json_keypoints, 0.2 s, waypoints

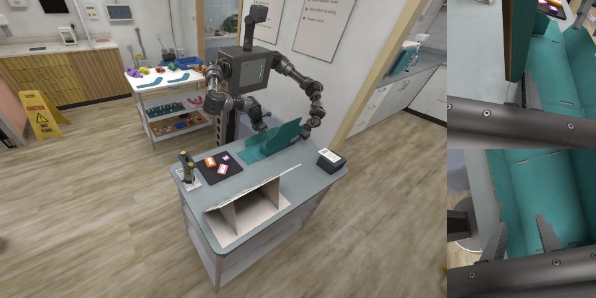R 423 -99 914, 3 49 -87, 100 -1 3, 44. L 556 53 880, -2 -91 -41, -100 0 3, 2. Base. Camera 1120 -905 1659, -61 43 -66, 54 84 4
{"right": {"points": [419.8, -157.1, 1018.4, 391.5, -98.2, 912.8, 455.3, -98.9, 914.6]}, "left": {"points": [558.1, 162.2, 928.7, 544.9, 52.7, 880.1, 567.4, 52.6, 879.4]}, "base": [0.0, 0.0, 0.000]}

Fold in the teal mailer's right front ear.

{"right": {"points": [385.3, -129.6, 1025.8, 366.1, -86.9, 910.8, 429.5, -87.6, 917.6]}, "left": {"points": [558.4, 162.7, 927.7, 546.5, 53.3, 878.8, 566.5, 53.2, 878.2]}, "base": [0.1, 0.0, 0.000]}
